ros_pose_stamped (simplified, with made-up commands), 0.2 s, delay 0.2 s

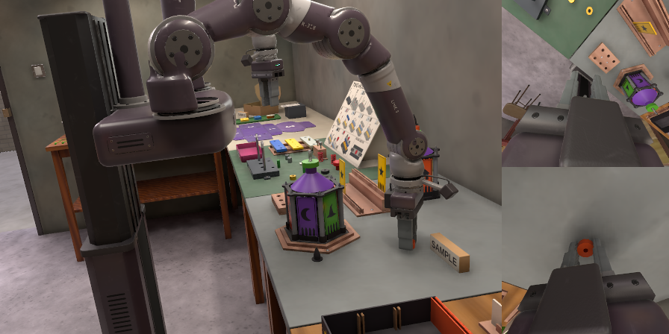R 497 -125 15, 0 0 -100, 63 78 0, 28. L 291 331 298, 0 0 -100, 52 -85 0, 26. Base. Camera 84 -974 475, 9 96 -27, 99 -13 -11
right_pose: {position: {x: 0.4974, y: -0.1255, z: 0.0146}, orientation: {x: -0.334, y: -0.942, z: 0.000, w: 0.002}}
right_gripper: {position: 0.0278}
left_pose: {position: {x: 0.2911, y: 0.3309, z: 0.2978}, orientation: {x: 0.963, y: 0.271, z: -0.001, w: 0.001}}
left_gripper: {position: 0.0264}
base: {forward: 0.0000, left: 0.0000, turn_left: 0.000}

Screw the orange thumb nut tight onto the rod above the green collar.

right_pose: {position: {x: 0.4848, y: -0.1115, z: 0.0571}, orientation: {x: -0.284, y: -0.959, z: -0.001, w: 0.001}}
right_gripper: {position: 0.0175}
base: {forward: -0.0001, left: 0.0000, turn_left: 0.000}
